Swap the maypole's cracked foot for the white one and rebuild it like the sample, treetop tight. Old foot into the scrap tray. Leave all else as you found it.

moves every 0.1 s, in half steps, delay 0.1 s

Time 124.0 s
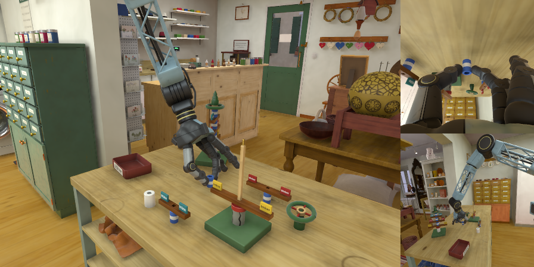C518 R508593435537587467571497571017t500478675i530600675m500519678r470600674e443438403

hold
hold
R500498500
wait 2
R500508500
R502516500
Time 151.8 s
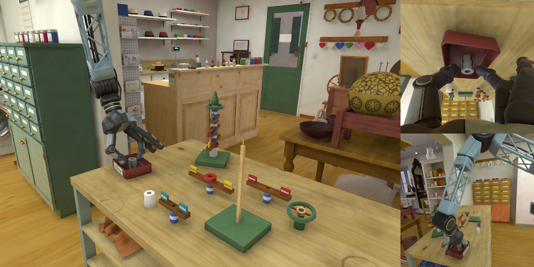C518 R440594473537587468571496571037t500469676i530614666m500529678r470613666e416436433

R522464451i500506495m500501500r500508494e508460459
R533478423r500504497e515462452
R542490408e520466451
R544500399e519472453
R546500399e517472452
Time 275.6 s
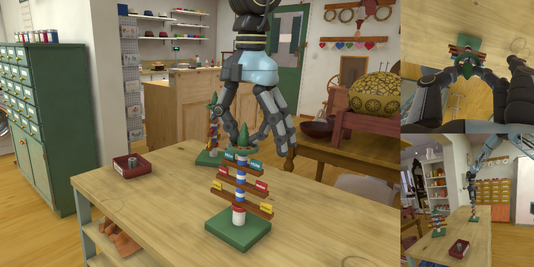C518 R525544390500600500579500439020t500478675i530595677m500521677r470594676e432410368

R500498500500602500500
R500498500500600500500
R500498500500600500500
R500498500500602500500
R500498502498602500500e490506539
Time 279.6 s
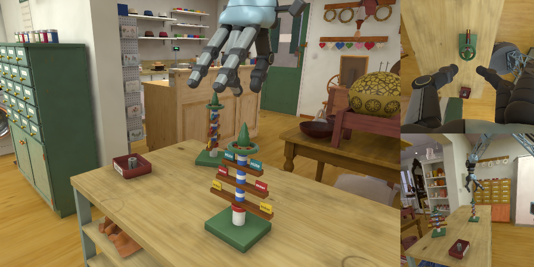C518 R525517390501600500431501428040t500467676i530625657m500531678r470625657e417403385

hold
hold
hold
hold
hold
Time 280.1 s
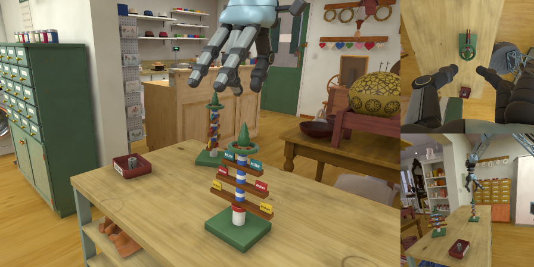C518 R525517390501600500431501428040t500467676i530625657m500531678r470625657e417403385

hold
hold
hold
hold
hold
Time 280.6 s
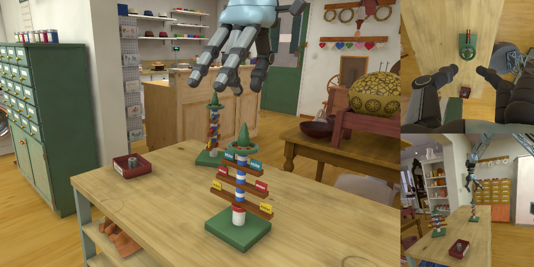C518 R525517390501600500431501428040t500467676i530625657m500531678r470625657e417403385

done
